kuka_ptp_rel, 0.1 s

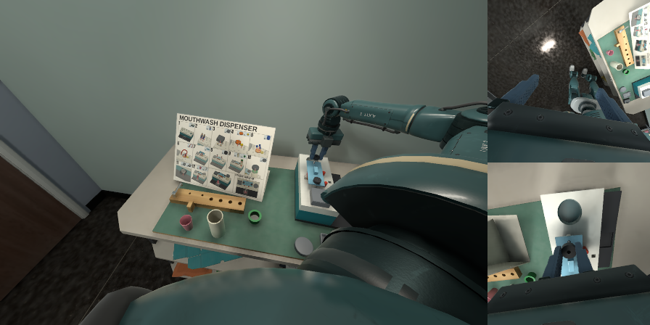R joints 66 93 -78 88 -88 78 -145, 346 -585 193, 0 0 -100, -65 -76 0, 25. L joints -16 146 43 76 142 -110 26, 392 278 620, 0 0 -100, 0 -100 0, 110. Torso joints 484. Base. Head -35 42. Camera 98 -48 619, 61 -43 -67, -57 -82 0

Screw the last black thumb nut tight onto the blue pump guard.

R: PTP_REL {A1 -0.28, A2 0.00, A3 0.26, A4 0.00, A5 0.00, A6 -0.02, A7 -6.72}
R: GRIP(0.0)
